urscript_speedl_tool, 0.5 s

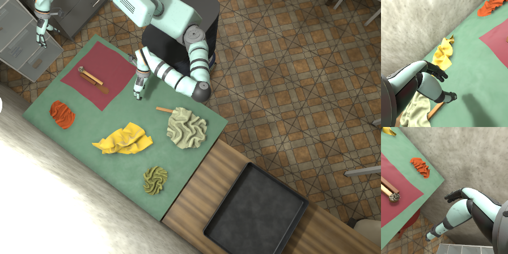R -690 1072 718, 0 100 -1, -57 0 -82, 81, tips 13 -10 103, 18 89 104, 3 90 105. L -256 1151 470, -2 100 -2, 32 3 95, 40, tips 12 -13 105, 18 -65 105, 3 -66 105. Base. Camera 1245, -1 97 25, 100 1 0

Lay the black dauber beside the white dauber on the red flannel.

speedl(in_tool([0.001, 0.001, 0.000, 0.00, 0.00, 0.00]), a=5) # right
rq_move(0) # right
set_thumb([0.000, 0.000, 0.000]) # right
set_index([0.000, 0.000, 0.000]) # right
set_middle([0.000, 0.000, 0.000]) # right
speedl(in_tool([-0.180, -0.025, 0.019, -0.04, 0.00, -0.14]), a=5) # left
rq_move(130) # left
set_thumb([0.000, 0.000, 0.000]) # left
set_index([0.000, 0.000, 0.000]) # left
set_middle([0.000, 0.000, 0.000]) # left
set_base([0.000, 0.000, 0.000])
